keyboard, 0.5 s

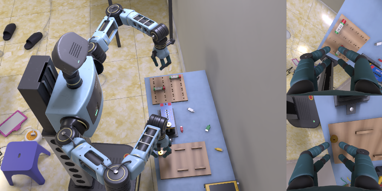R -44 1350 686, 0 100 -8, 100 0 -4, 22, tips 18 -19 131, 19 19 131, -19 19 131, -19 -19 131. L -18 1260 1146, 0 100 -1, 62 -1 -79, 17, tips 19 17 131, 19 -17 131, -19 -17 130, -19 17 131. Base. Camera 1411, -7 80 60, 100 9 0

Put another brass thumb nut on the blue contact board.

R> f23 x1 L> x1
